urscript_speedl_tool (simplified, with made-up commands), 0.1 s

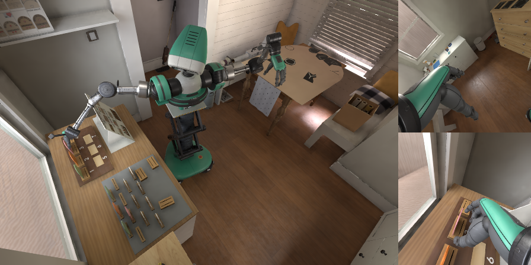R -828 1123 733, -27 94 -21, -60 1 80, 48, tips 15 4 124, 15 89 125, 6 44 74, -10 40 66, -21 39 59. L 477 676 952, 0 100 0, -46 0 89, 96, tips 15 12 123, 21 -106 124, 4 -106 125, -13 -107 122, -28 -104 102. Base. Camera 1268, 5 79 61, 100 -6 0

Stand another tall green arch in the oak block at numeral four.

right: speedl(in_tool([0.000, 0.000, 0.000, 0.00, 0.00, 0.00]), a=5)
right: rq_move(128)
right: set_thumb([0.000, 0.000, 0.000])
right: set_index([0.000, 0.000, 0.000])
right: set_middle([0.000, 0.000, 0.000])
right: set_ring([0.000, 0.000, 0.000])
right: set_little([0.000, 0.000, 0.000])
left: speedl(in_tool([0.000, 0.000, 0.000, 0.00, 0.00, 0.00]), a=5)
left: rq_move(0)
left: set_thumb([0.000, 0.000, 0.000])
left: set_index([0.000, 0.000, 0.000])
left: set_middle([0.000, 0.000, 0.000])
left: set_ring([0.000, 0.000, 0.000])
left: set_little([0.000, 0.000, 0.000])
set_base([0.000, 0.000, 0.00])
